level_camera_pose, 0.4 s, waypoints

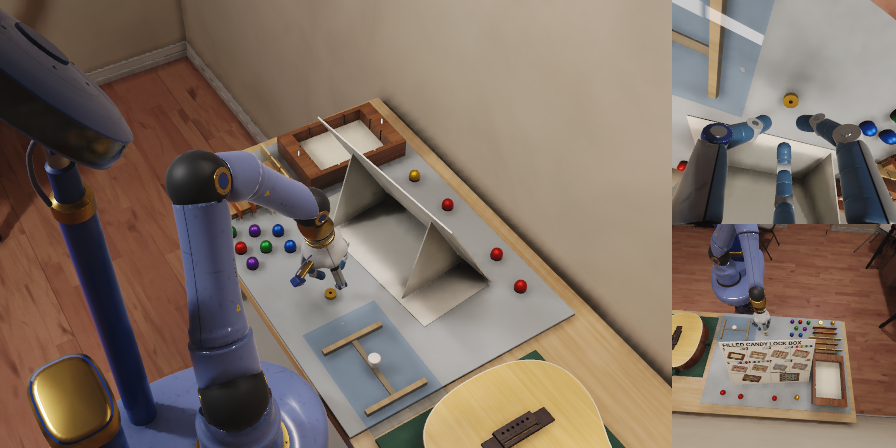R -7 1348 1105, 17 97 17, -44 -8 89, 33, tips 0 -25 147, 21 12 147, -21 12 147. Base. Camera 1441, 0 73 68, 100 0 0
R498837526517597517456492589033t500500500i500500500m500500500 B500500500

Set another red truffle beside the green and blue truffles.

R530837510516597518450492586034m500500501
